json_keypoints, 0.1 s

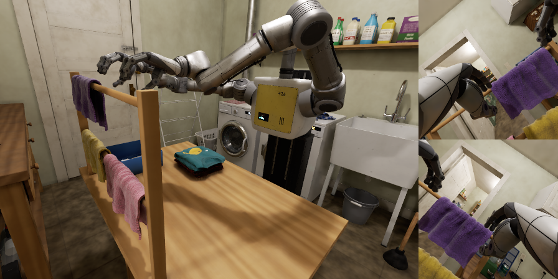R 785 -303 1200, 74 12 -66, 64 15 75, 45, tips 14 20 134, 25 81 135, 7 82 135, -12 82 132. L 787 -90 1194, 73 -6 -68, -68 8 -73, 45, tips 14 -20 134, 25 -81 135, 7 -82 135, -12 -82 131. Base. Camera 1026 521 1252, -63 -69 -34, -75 66 4
{"right": {"points": [695.8, -317.6, 1278.4, 764.3, -307.7, 1175.1, 805.9, -298.3, 1224.0], "thumb": [13.6, 20.4, 134.4], "index": [25.2, 81.1, 135.4], "middle": [6.8, 81.7, 135.3], "ring": [-11.6, 81.9, 131.6]}, "left": {"points": [699.7, -82.4, 1275.7, 764.8, -86.9, 1169.8, 809.2, -92.3, 1217.4], "thumb": [13.5, -20.1, 134.3], "index": [24.7, -81.2, 135.2], "middle": [6.6, -81.9, 135.3], "ring": [-11.6, -81.9, 131.4]}, "base": [0.0, 0.0, 0.000]}

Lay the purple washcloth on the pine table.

{"right": {"points": [704.0, -312.6, 1283.1, 779.4, -304.6, 1184.6, 818.3, -298.6, 1236.2], "thumb": [13.9, 20.7, 134.4], "index": [25.1, 80.5, 135.4], "middle": [6.8, 80.9, 135.2], "ring": [-11.6, 81.6, 131.5]}, "left": {"points": [706.8, -94.2, 1282.2, 780.0, -98.3, 1181.9, 820.4, -102.6, 1232.6], "thumb": [13.4, -20.5, 134.4], "index": [24.6, -81.1, 135.1], "middle": [6.6, -81.5, 135.2], "ring": [-11.5, -81.7, 131.3]}, "base": [0.1, 0.0, 0.000]}
